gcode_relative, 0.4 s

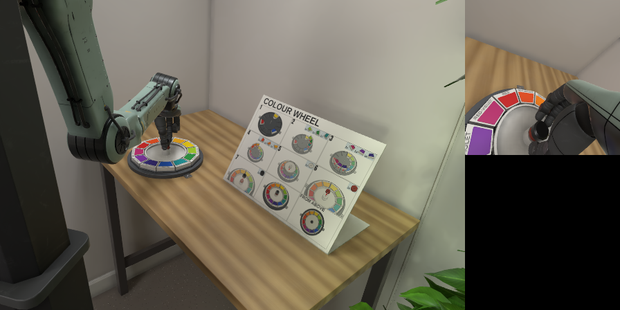R 623 70 72, 0 -1 -100, 95 31 -1, 37, tips 19 28 148, 31 84 150, 8 84 150, -13 48 80. Base. Camera -385 -396 615, 86 19 -47, 25 -97 5

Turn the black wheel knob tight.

G91 G1 X0.9 Y-0.1 Z-0.1 A-0.1 B-0.2 C9.3 S37.4
